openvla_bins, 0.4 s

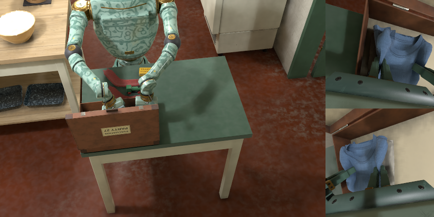R -208 62 1879, 45 73 51, -89 44 15, 7. L -89 50 1889, -6 85 52, -99 1 -13, 8. Base. Camera 1542, -2 -64 -77

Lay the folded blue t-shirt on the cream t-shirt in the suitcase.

128 131 135 128 128 128 15 128 131 135 128 128 128 15 128 128 128
